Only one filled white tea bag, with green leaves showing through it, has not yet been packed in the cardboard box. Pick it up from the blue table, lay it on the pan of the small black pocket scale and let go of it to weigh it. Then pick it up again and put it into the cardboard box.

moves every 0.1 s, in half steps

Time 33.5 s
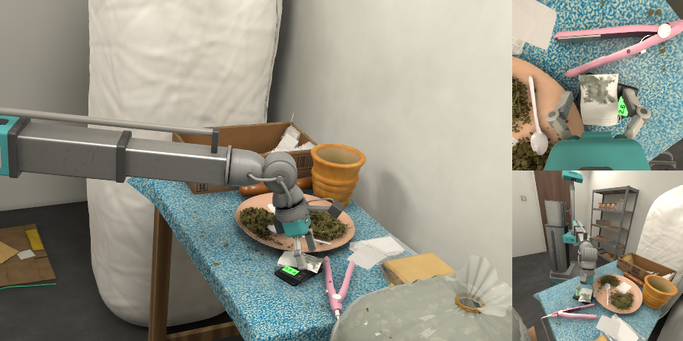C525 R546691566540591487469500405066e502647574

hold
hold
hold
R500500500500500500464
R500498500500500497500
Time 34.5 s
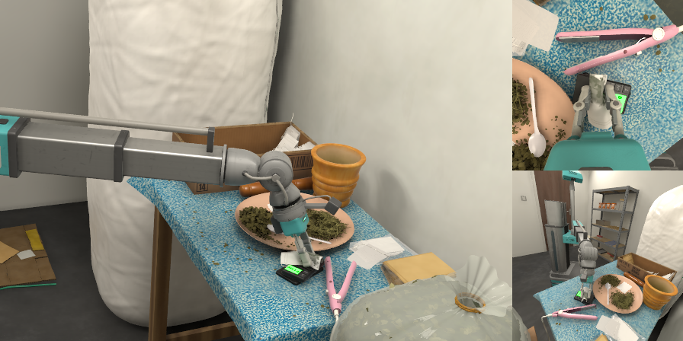C525 R546690566544589485469500405019e499647575

R501494502499500493500
R500494500498500494500
hold
R500498500499500498500
hold
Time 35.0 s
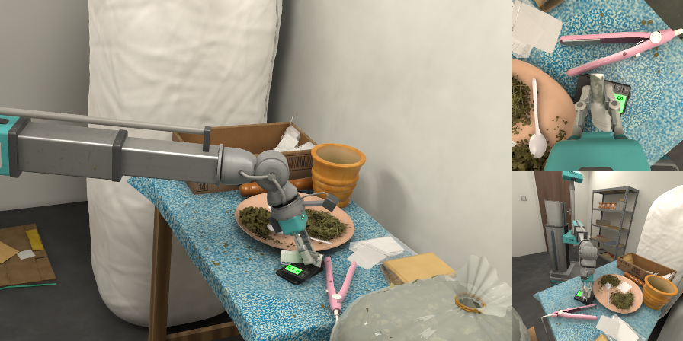C525 R546689566548586484469500405016e498647575

hold
hold
R498496501
R498484501e498484501
R500468500e500470500
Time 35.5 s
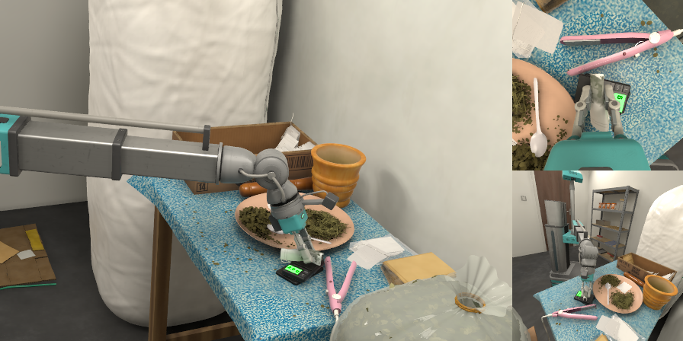C525 R546687566548586484469500405016e497645575

R500454500e497460500
R500444500e493454501
R500442500e493454501
R500444500e496456501
R500446500e497456500
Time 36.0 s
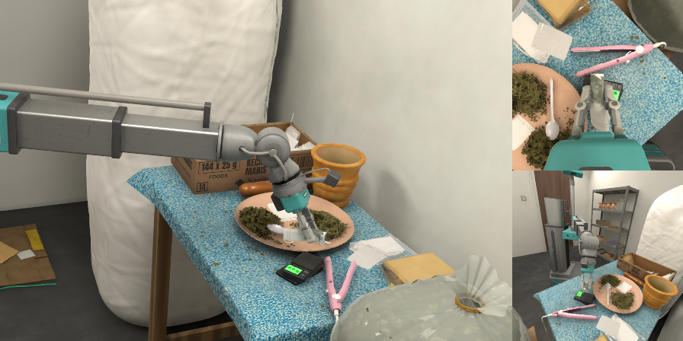C525 R546675566550585484469500405016e497633576

R500446500e497456500
R500444500e497456500
R500446500e500456500
R500456500e504456499
R500472500e506468498
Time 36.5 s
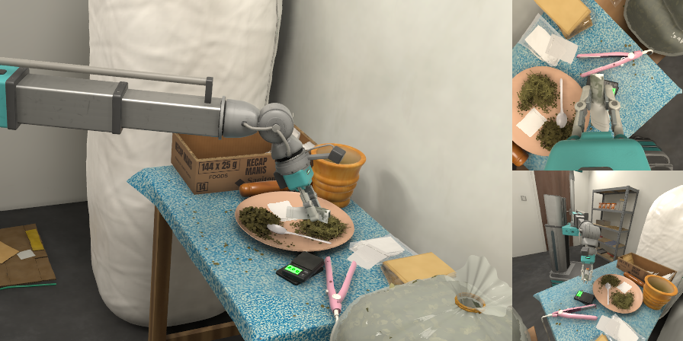C525 R546664566549585484469500405016e497621576

hold
hold
hold
hold
R498500510500498500500
